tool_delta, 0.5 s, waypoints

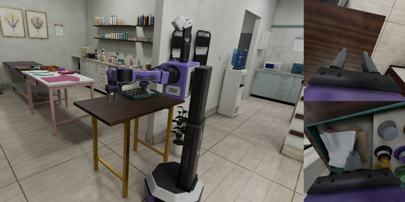R -42 533 2003, 15 95 29, -64 31 -70, 3. L -278 456 1374, 0 100 0, -70 0 -72, 49. Base. Camera 579, 2 31 95, 100 -7 0

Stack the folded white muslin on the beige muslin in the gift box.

R499509501502500500511 L500500500500500499500
